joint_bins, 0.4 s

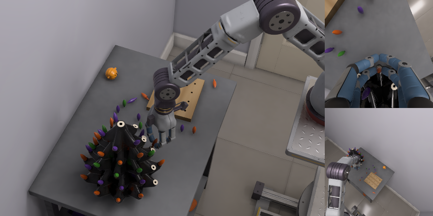R joints -32 40 99 8 38 -118, 783 331 94, 1 10 -100, -81 59 6, 0, tips 18 -6 146, 18 7 146, -18 12 147, -18 -13 147. Torso joints 385. Camera 486 1271 1545, 18 -58 -79, -93 -35 4

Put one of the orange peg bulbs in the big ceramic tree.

127 131 127 128 127 128 0 128 128 128 128 128 128 128 128 128 128 128 128 128
